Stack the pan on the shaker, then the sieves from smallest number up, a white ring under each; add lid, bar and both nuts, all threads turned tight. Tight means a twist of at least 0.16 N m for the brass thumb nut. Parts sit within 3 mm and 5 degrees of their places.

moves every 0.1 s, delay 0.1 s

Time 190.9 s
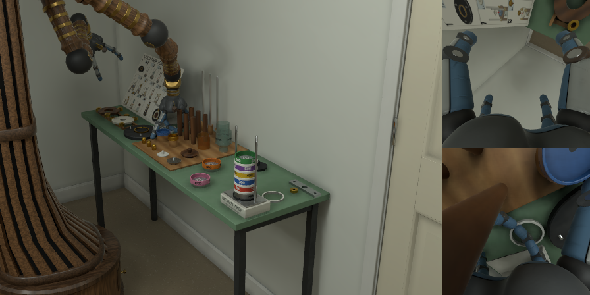C522 R448734889500600498422501562000t500488663i642499660m500507661r361499663e437603806 L349673981520582554510553416195t500610679i610500679m500390679r390500679e354638843

R495505500r508501506
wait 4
R496503499
R496501499
R496497499
R497493499
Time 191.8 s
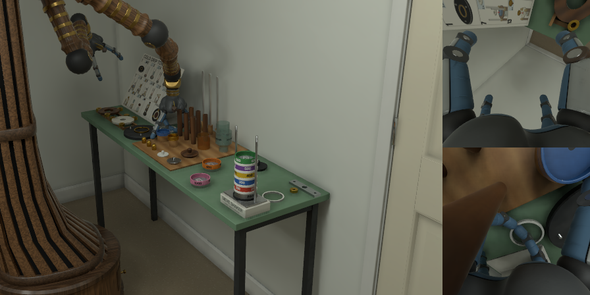C522 R447733889499600499421500562000t500489663i641499661m500507662r363499665e437603805 L349673981520582554510553416195t500610679i610500679m500390679r390500679e354639843

R499490499i492501506r508501505e505493500
R499487499i492500505r508500505
R500487499i492500505m500492493r508500505
R499490498i492500505r508500504
R499494499i493500504
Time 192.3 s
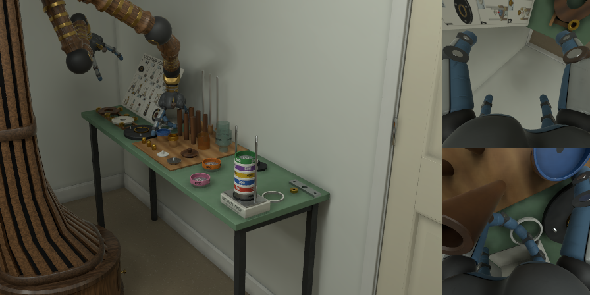C522 R447728889499600499421500562000t500489662i629500669m500507662r375500673e441599803 L349673981520582554510553416195t500610679i610500679m500390679r390500679e354638843

Ri493500504r504500502
Ri493500504m500491493r505500502
hold
Ri494500503
hold
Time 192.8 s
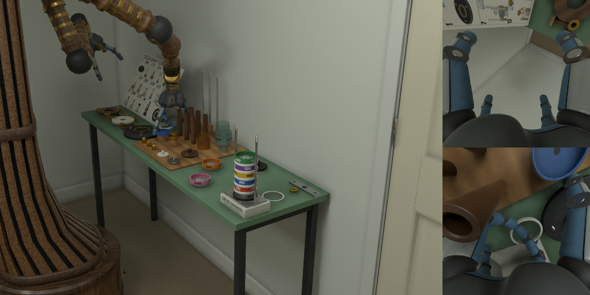C522 R446727889499600499421500562000t500489663i619500675m500507662r383500677e441599803 L349673981520582554510553416195t500610679i610500679m500390679r390500679e354638843

hold
R499487499
R499472499
R499460498500501501500e518479491
R497454496500502501500e520476489
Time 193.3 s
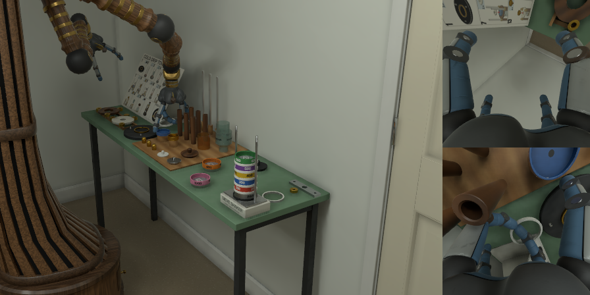C522 R446719889499600499422500562000t500489663i616500677m500507662r384500677e446593800 L349673981520582554510553416195t500610679i610500679m500390679r390500679e354638843

R496449494500503501500e521474485
R495447489499504502500e520474482
R496450481499506502500e520475476
R497455472499508502500
R498464462499510502500
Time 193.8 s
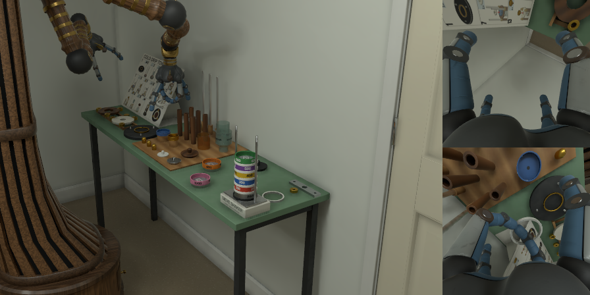C522 R444692883498600499427499568000t500489662i616500677m500507662r384500677e458579786 L349673981520582554510553416195t500610679i610500679m500390679r390500679e354639843

R499473453499511502500t500505497m499490492r501500500
R500482448499512503500e511491448
R502488445500513503500e507493446
R504492444499513502500e503496444
R505494445499512502500e499498444
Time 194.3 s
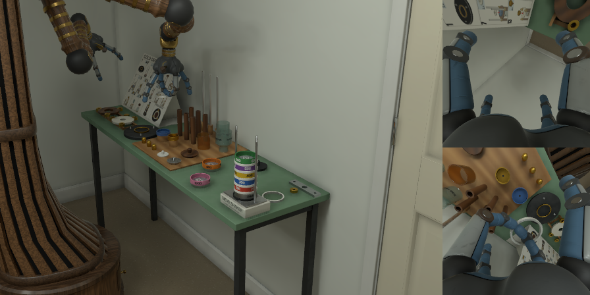C522 R445681856495600500444497583000t500490663i616500677m500507662r385500677e463574756 L349673981520582554510553416195t500610679i610500679m500390679r390500679e354638843

R506496445499512503500e496497444
R507497445500512502500e493495444
R508498445500512502500e490494445
R508498445499512502500
R508498446499512502500
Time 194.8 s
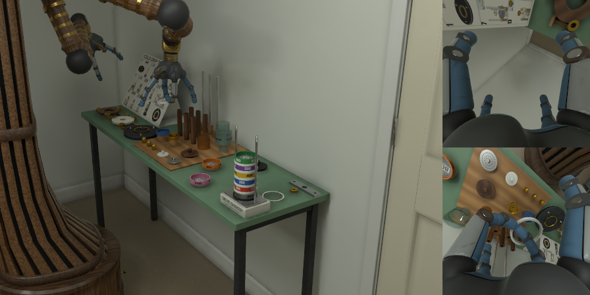C522 R448679826492600502465495594000t500490663i616500677m500507662r385500677e457572724 L349673980520582554510553416195t500610679i610500679m500390679r390500679e354639843

R509498447500512502500
R510498446500512501500e479490451
R510499446500512501500e477488453
R510499447500512502500e474489454
R511499447500512502500
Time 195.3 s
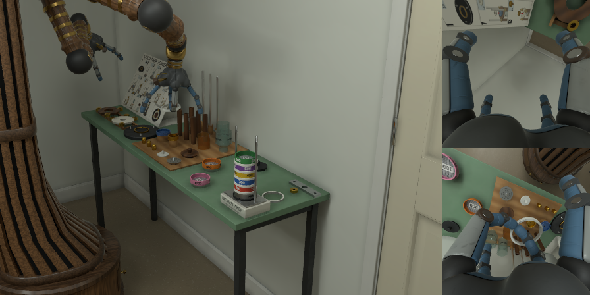C522 R453678796490599505488494599000t500490663i616500677m500507662r385500677e443567695 L349673980520582554510553416195t500610679i610500679m500390679r390500679e354639843

R511498447500512501500
R511498447500512501500
R512499447500513501500t500504498m499489491e469490466
R512499447500513501500e470487469
R512499448500512500500e469490472
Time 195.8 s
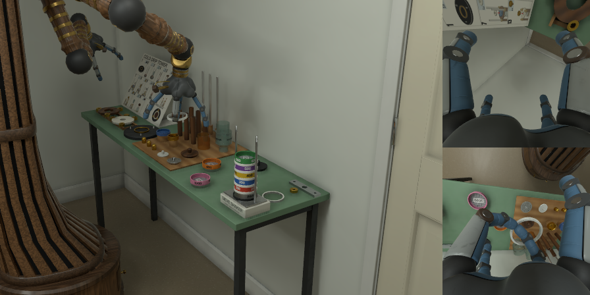C522 R460678766489599509512493599000t500489663i616500677m500507662r385500677e425561674 L349673980520582554510553416195t500610679i610500679m500390679r390500679e354639843

R513498448501513500500t500504498m499491492e469492475
R514498447501513501500t500502499m499494495r499500500e470494478
R515499448501513501500i504500498m499495496r495500498e473496482
R515499449500513500500i507500497r493500497e476496485
R516498449500514500500i508500497r493500497e478496487
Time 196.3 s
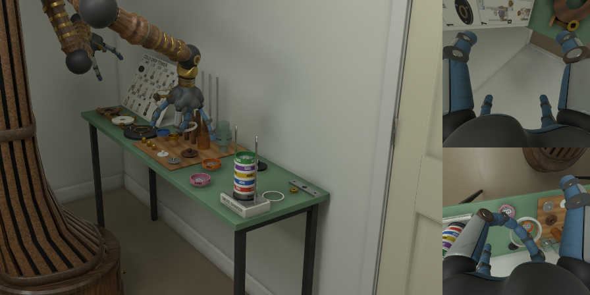C522 R468678737490599514536491593000t500489664i617500676m500507662r382500676e408557662 L349673980520582554510553416195t500610679i610500679m500390679r390500679e354639844

R518498449501514500500i506500497r495500497e479499489
R519499449501514500500e483502492
R521499451500514500500e488503495
R525499453500515500500i501500499r498500499e493505498
R530499457501516500500t500503498m500494495e501507502
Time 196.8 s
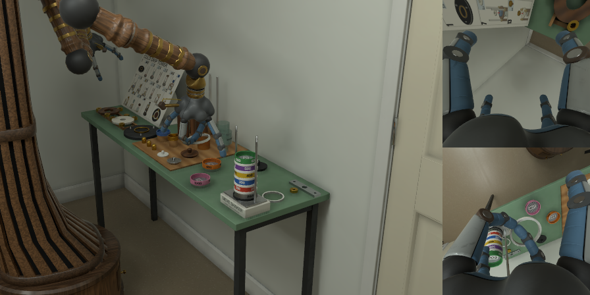C522 R479678708494598518560490579000t500489664i625500672m500507662r376500672e399558659 L349673980520582554510553416195t500610679i610500679m500390679r390500679e354639844

R534500462501517500500r499500500e509509506
R541500473500517499500i498500501m500493495r502500501e519511511
R545501485500516499500t500504497i495500503m500492494r505500503e527512516
R544503498500514499500t500505496i494500503m500492493r507500504e531512520
R540504507499511499500i494500503m500491492r506500503e532511522
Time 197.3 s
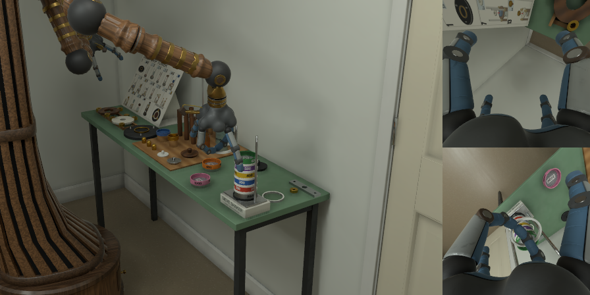C522 R501679692499598522582488556000t500489664i622500674m500506662r378500674e410564665 L349673980519582554510553416195t500610679i610500679m500390679r390500679e354639844

R532505511499506499500t500506496m500490492r505500502e528510521
R522505512499503499500i497500502e521508517
R510501508r502500501e511504509
R502499504t500505496i498500501m500492493e504502504
Rt500503497i499500500m500494495e502501502
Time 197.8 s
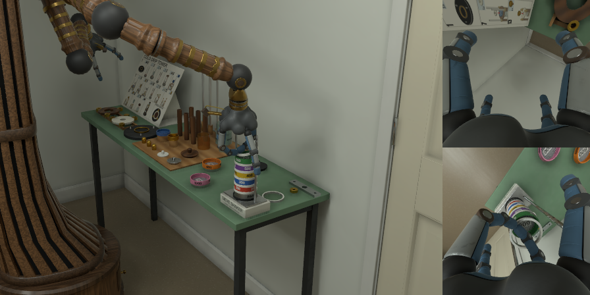C522 R514681696501598521587489549000t500489664i617500677m500506662r384500677e419567671 L349673980519582554510553416195t500610679i610500679m500390679r390500679e354639844

Rt500503498i503500498m500495496r496500498
Ri507500497r494500497
Ri507500497r493500496
Ri505500497r494500497
hold
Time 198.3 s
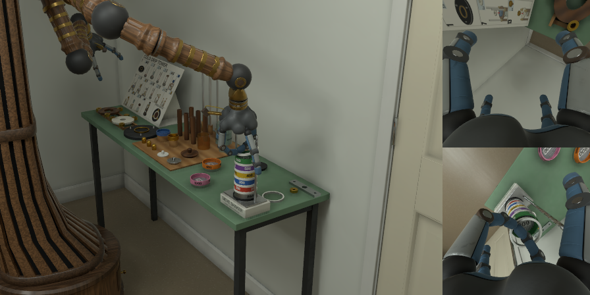C522 R514681696501598521586488549000t500489664i623500674m500506662r378500674e419567672 L349673980519582554510553416195t500610679i610500679m500390679r390500679e354639844

Ri503500498r497500499
hold
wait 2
R498498501
R498498502
hold
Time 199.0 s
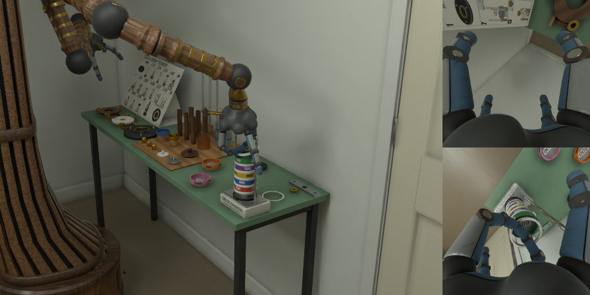C522 R514681697501598521586488549000t500489664i626500672m500506662r374500672e419567671 L349673980519582554510553416195t500610679i610500679m500390679r390500679e354639844

hold
hold
R499499500501497505500
R500500500501494511500
R501501502501493513500t500504497
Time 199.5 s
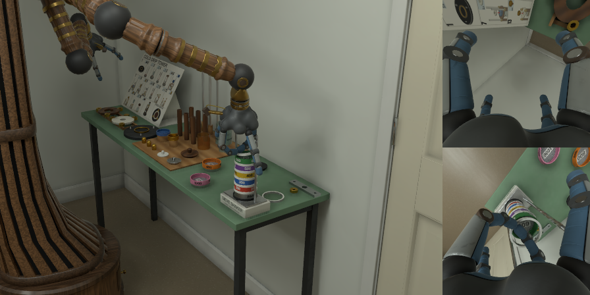C522 R514681696493597522585494553000t500489664i626500672m500506662r374500672e424568676 L349673980519582554510553416195t500610679i610500679m500390679r390500679e354639844

R500501503501494512500i498500501m500494496r502500501
R499501502500496508500t500505496i495500503m500493495r505500502
R498502500t500504497i494500504m500494496r506500503
R497503499t500503497i497500502m500495496r502500501
R498503500i501500499r498500499
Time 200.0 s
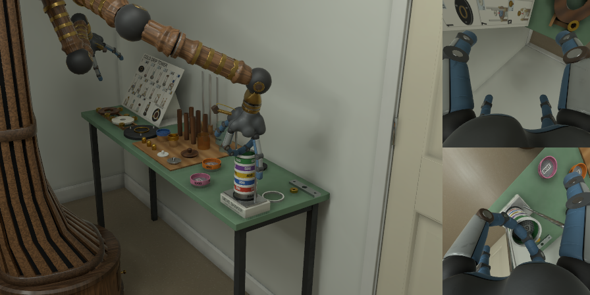C522 R513683697480595522581504558000t500489664i621500675m500506662r379500674e433571685 L349673980519582554510553416195t500610679i610500679m500390679r390500679e354639844

Ri504500498r497500498
Ri504500498m500496497r497500498
hold
hold
Rt500504498m500495496
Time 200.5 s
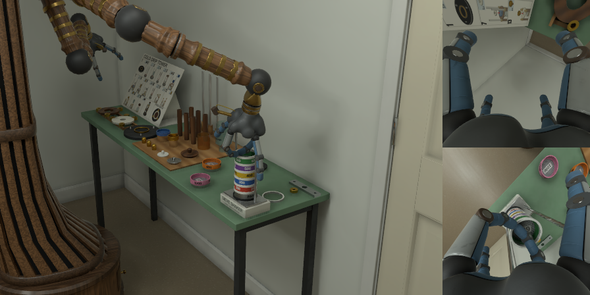C522 R514684697480595522581504558000t500489663i624500673m500506662r376500672e433572685 L349673980519582554510553416195t500610679i610500679m500390679r390500679e354639844

Ri499500500r501500501
Ri498500501r502500501
Rt500504497i498500501r503500502
Rt500503498m500496497r502500501
R498500501t500501499i501500500m500498499r499500500
Rt500499500m500501500r498500499
Rt500498500
Rt500497500m500502500
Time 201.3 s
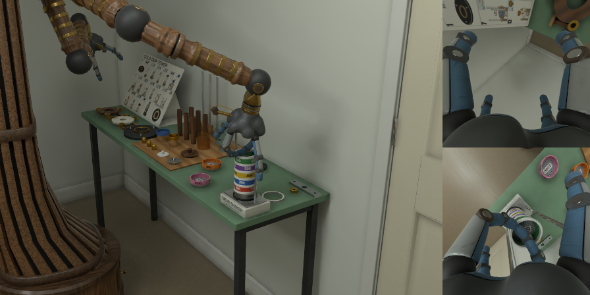C522 R514684697480595522581504558000t500489663i624500673m500507662r376500673e433572685 L349673980519582554510553416195t500610679i610500679m500390679r390500679e354639844

Rt500497500m500503500
Rt500495500i504500497m500507500r496500498
R499495501t500495500i512500492m500509501r487500492
R499492500i515500490r484500490
R498488500i515500489r486500489
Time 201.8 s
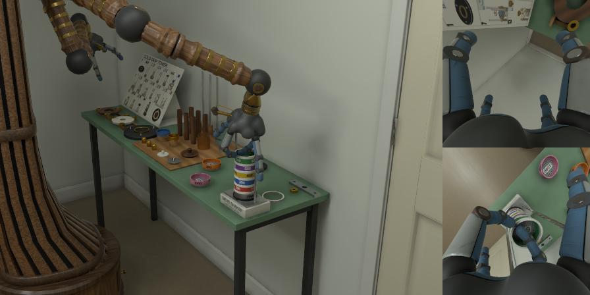C522 R514683697480595522581504558013t500482663i631500669m500515662r368500668e433571685 L349673980519582554510553416195t500610679i610500679m500390679r390500679e354639844

R496487500i510500492m500502500r491500492e499491496
R486487496i507500494r494500495e491489487
R475488491500499500500r496500497e482489479
R464493494500497499500e473491473
R457499500499496499500t500501499m500499499e470492473
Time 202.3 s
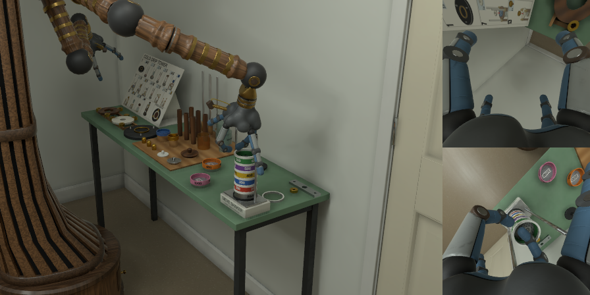C522 R506677695480596521581504559017t500481663i645500658m500518663r354500658e423564674 L349673980519582554510553416195t500610679i610500679m500390679r390500679e354639844

R454505510499494499500m500499500e471495477
R454509520499492498500t500501500e474497481
R458513529498491497500e481498487
R463514536497491497500e488500493
R469515541497490497500e497502499
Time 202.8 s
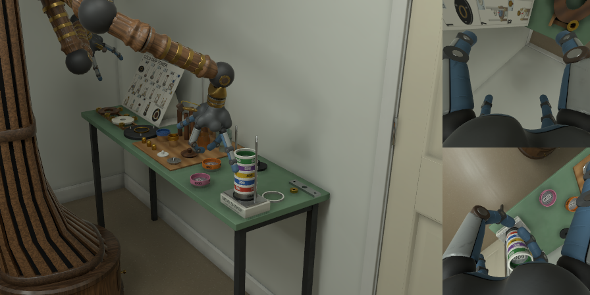C522 R483683704482597514572503569015t500483663i645500658m500517663r354500658e410561664 L349673980519582554510553416195t500610679i610500679m500390679r390500679e354639844

R474516544498489497500e505504504
R480516547498489496500
R485516549498489496500
R491516550498488496500
R497517550498487495500e527513523
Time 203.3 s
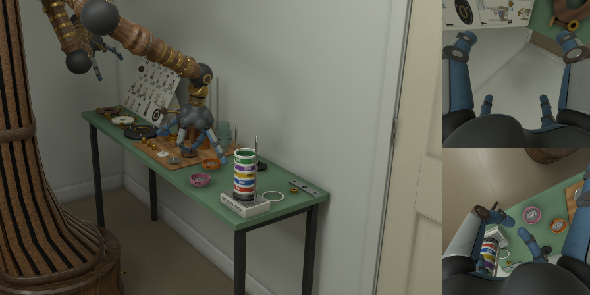C522 R473692730488599506556502583015t500483663i645500658m500517663r354500658e416566669 L349673980519582554510553416195t500610679i610500679m500390679r390500679e354639844

R504518549498486495500e530513527
R510518548499486495500e530517531
R515518546499486495500e530518534
R518519544499486496500e529518537
R521520542500487496500e527518539
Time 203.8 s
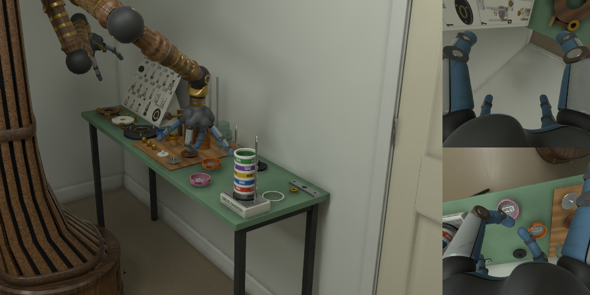C522 R479703755495600501532501595015t500483663i645500658m500517663r354500658e433575687 L349673980519582554510553416195t500610679i610500679m500390679r390500679e354639843

R522522539500487496500
R519524532500489497500
R515526524500492498500
R509524514500496498500
R504520507501498499500
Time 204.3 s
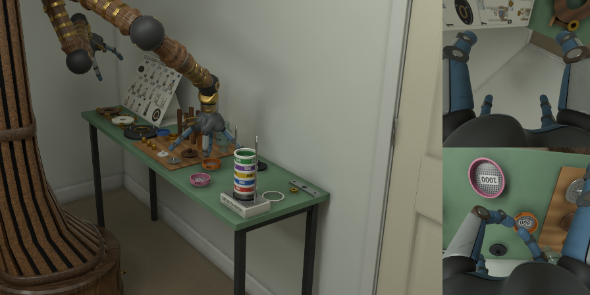C522 R490717773499600500512501599015t500483663i645500658m500517663r354500658e442585705 L349673980519582554510553416195t500610679i610500679m500390679r390500679e354638843

R501511501
R499502500500500499500
hold
hold
R499499500
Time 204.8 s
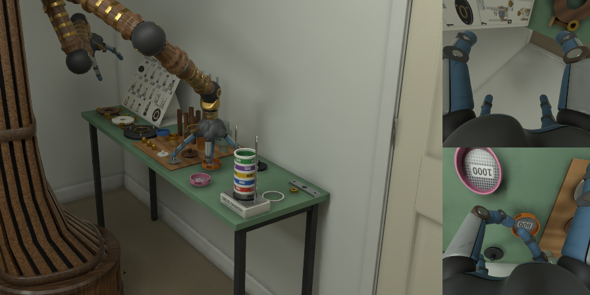C522 R490721774500600500511500599015t500483663i645500658m500517663r354500658e442587706 L349673980519582554510553416195t500610679i610500679m500390679r390500679e354638843

hold
hold
R499505500
R500512501e501507509
R499514501e501508510
R499512500t500503500m500497500e500508508
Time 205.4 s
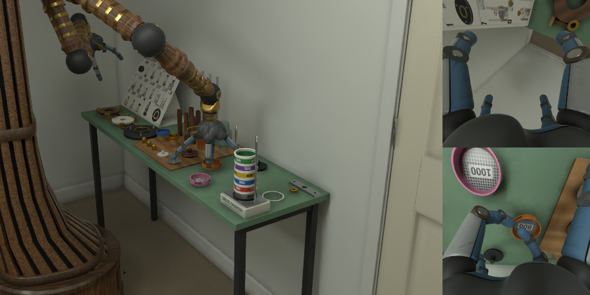C522 R491725774500600500511500599015t500483663i645500658m500517663r354500658e442590709 L349673980519582554510553416195t500610679i610500679m500390679r390500679e354638843

R499510500t500505500m500495500
R499507500t500505500m500495500
Rt500505500m500495500
Rt500505500m500495500
Rt500505500m500495500
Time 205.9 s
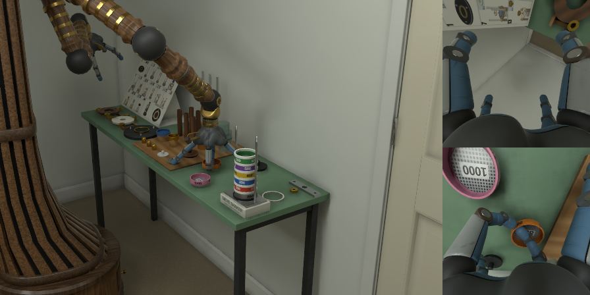C522 R491729774500600500511500599002t500489663i645500658m500511663r354500658e441592710 L349673980519582554510553416195t500610679i610500679m500390679r390500679e354638843

Rt500501498m500498498
Rt500503496i496500504m500494494r504500504
Rt500506494i492500506m500490491r508500506
Rt500507494i492500506m500489491r508500506
Ri492500506m500490492r508500506
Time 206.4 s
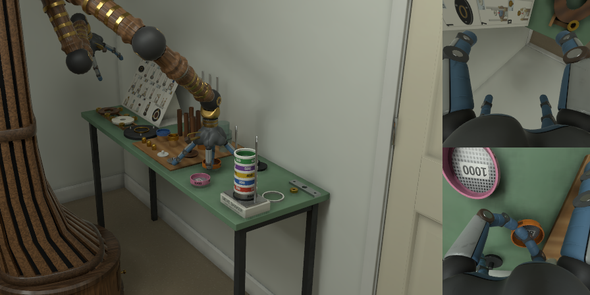C522 R491729774500600500511500599000t500491662i640500663m500509662r360500663e441592710 L349673980519582554510553416195t500610679i610500679m500390679r390500679e354638843

Ri492500506r508500506
Rt500506496i492500505m500490493r508500505
Ri492500505r508500505
Ri492500505r508500505
Ri492500505r508500505
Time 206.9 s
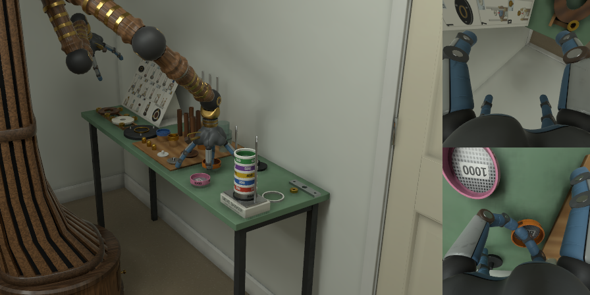C522 R491729774500600500511500599000t500492662i628500671m500509662r372500671e441592710 L349673980519582554510553416195t500610679i610500679m500390679r390500679e354638843

Ri491500505r509500505
hold
hold
Ri497500501r503500501
hold
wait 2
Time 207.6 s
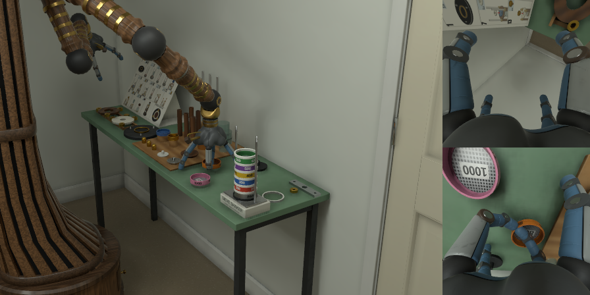C522 R491729774500600500511500599000t500492662i616500677m500509662r384500677e441592710 L349673980519582554510553416195t500610679i610500679m500390679r390500679e354638843

R499497501
R499494501
R499490500
R499487500
R499485500
R499484500
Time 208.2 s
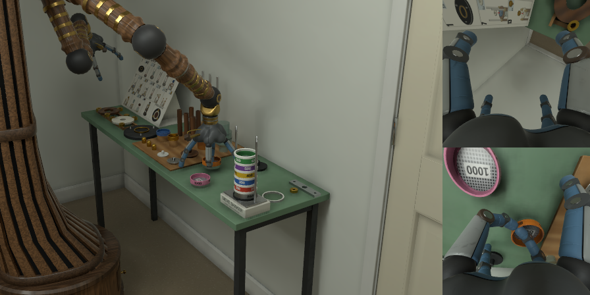C522 R491725774500600500511500599000t500492662i616500677m500509662r384500677e442589708 L349673980519582554510553416195t500610679i610500679m500390679r390500679e354638843

R498485501
R499487501
R499492501
hold
hold
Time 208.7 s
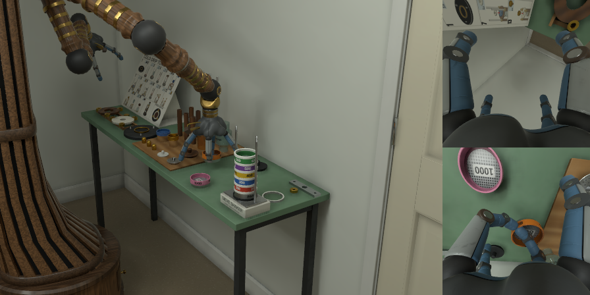C522 R491719774500600500511500599000t500492662i616500677m500509662r384500677e442586706 L349673980519582554510553416195t500610679i610500679m500390679r390500679e354638843

hold
R499498500
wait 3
R497487498500501500500e502491495
R494475494500503500500e500483486
R488470484500506500500e493481476
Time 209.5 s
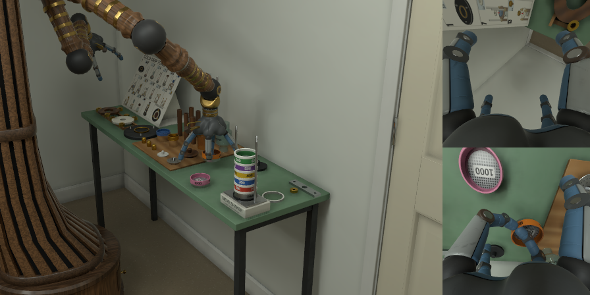C522 R490716773500600500513500599000t500492662i616500677m500509662r384500677e442582702 L349673980519582554510553416195t500610679i610500679m500390679r390500679e354639843

R482471476501508500500e485483468
R477472467501511500500e478482461
R474475461501513500500e472484459
R476477457502514500500e467485459
R478479455502515500500e465483461
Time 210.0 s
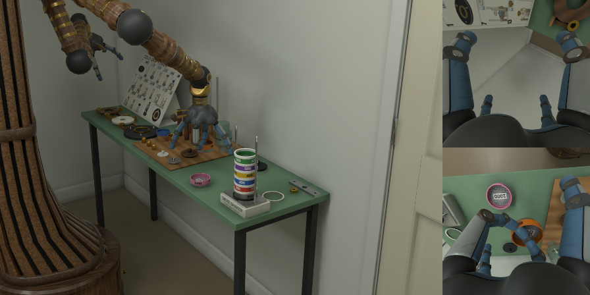C522 R479701756501600501532498595000t500492662i616500677m500509662r384500677e428572680 L349673980520582554510553416195t500610679i610500679m500390679r390500679e354639843

R483480454502515500500
R488479452502514500500
R495480451502513500500
R502481450502513499500
R509481451502512499500e476484483
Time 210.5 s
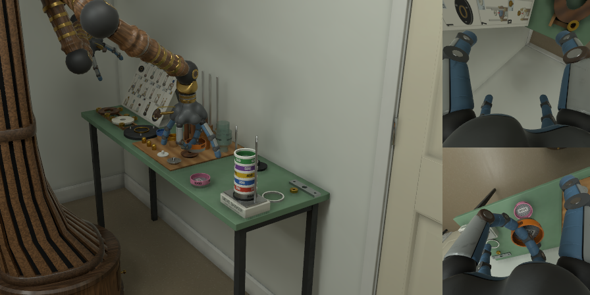C522 R473690730503600505556494583000t500492662i616500677m500509662r384500677e406563663 L349673980520582554510553416195t500610679i610500679m500390679r390500679e354639843

R515481452501512499500e482483487
R521482454501511499500e487487491
R524483457501510499500e490492494
R529482460501510498500e498494498
R533482464501510498500e504496501
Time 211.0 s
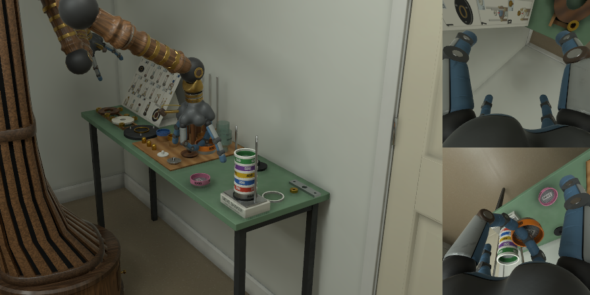C522 R484681704506600507572491568000t500492662i616500677m500509662r384500677e399556658 L349673980519582554510553416195t500610679i610500679m500390679r390500679e354639844

R537484473501509498500e514499506
R540487484500508498500
R540491496499506499500
R537495504500505499500
R529500509
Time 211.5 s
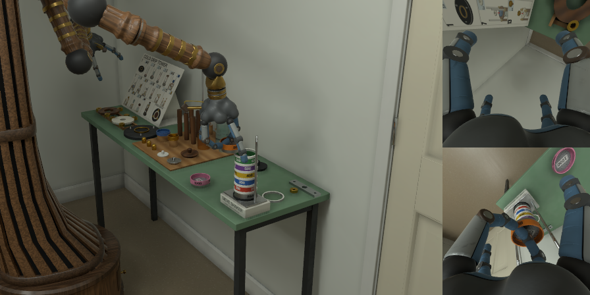C522 R505675694509599507582488557000t500492662i616500677m500509662r384500677e410558664 L349673980519582554510553416195t500610679i610500679m500390679r390500679e354639844

R520503510499501499500e520506514
R510501507e513502509
Re504500503
hold
hold
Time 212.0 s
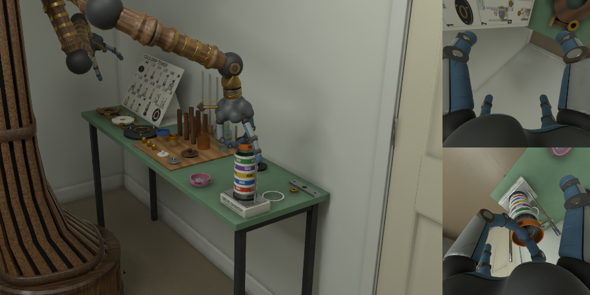C522 R513676697510599507583488555000t500492662i616500677m500509662r384500677e415559667 L349673980519582554510553416195t500610679i610500679m500390679r390500679e354639844

hold
hold
hold
R499504501
R499510501500499500500
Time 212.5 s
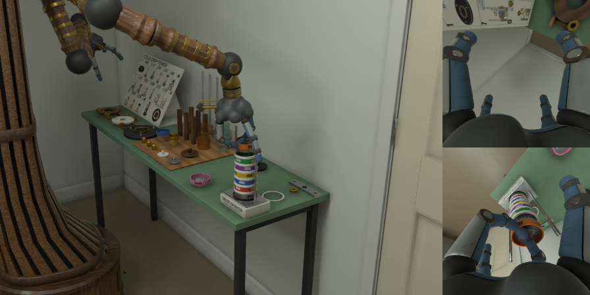C522 R513676697510599507583488555000t500492662i616500677m500509662r384500677e416560667 L349673980519582554510553416195t500610679i610500679m500390679r390500679e354639844

R498512501
R498511501500499499500
R499508501
R499504500
R499501500
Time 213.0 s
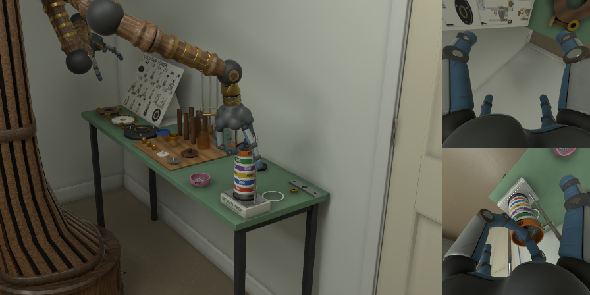C522 R513682697510599507582488556000t500492662i616500677m500509662r384500677e416564669 L349673980519582554510553416195t500610679i610500679m500390679r390500679e354639844

hold
R499500501
hold
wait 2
Rt500503498m500494496
R498501500t500500501m500499500
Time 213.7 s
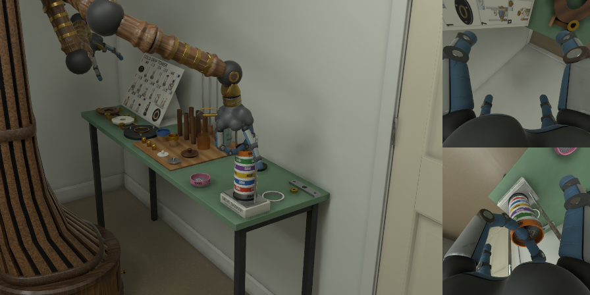C522 R514682697510599507582487556000t500492662i616500677m500509662r384500677e416564669 L349673980519582554510553416195t500610679i610500679m500390679r390500679e354639844

Rt500499500m500501500
Rt500498500m500502500
Rt500497499m500502499
Rt500497500m500503500
R499496501t500494501i512500494m500507501r488500494
